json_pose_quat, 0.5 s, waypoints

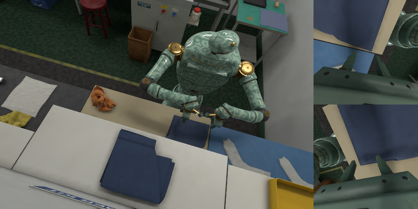R 443 -51 128, 1 10 -100, 100 -10 0, 59. L 435 138 131, -1 0 -100, -100 -1 1, 53. Base. Camera 968 -235 1198, -46 -2 -89, -24 96 10
{"right": {"position": [0.443, -0.051, 0.128], "rotation": [0.032, -0.740, -0.671, -0.037], "gripper": 0.059}, "left": {"position": [0.435, 0.138, 0.131], "rotation": [0.002, 0.711, -0.703, -0.005], "gripper": 0.053}, "base": [0.000, 0.000, 0.000]}

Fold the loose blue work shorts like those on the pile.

{"right": {"position": [0.434, -0.069, 0.133], "rotation": [0.001, -0.723, -0.690, -0.005]}, "left": {"position": [0.435, 0.138, 0.130]}}
